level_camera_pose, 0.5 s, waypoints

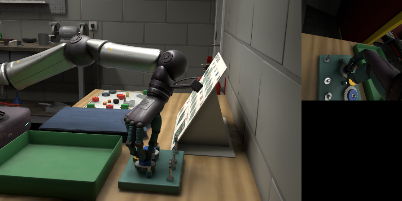R -7 339 852, 1 100 0, -70 0 -71, 19, tips 13 30 124, 24 63 126, 6 63 126, -10 43 56, -22 42 51. Base. Camera 412, 0 24 97, 100 -2 0
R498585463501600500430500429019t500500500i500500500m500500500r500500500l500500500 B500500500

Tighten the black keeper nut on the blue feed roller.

R498585463500600500415500447004t503512497i499493499m500494498l501499501
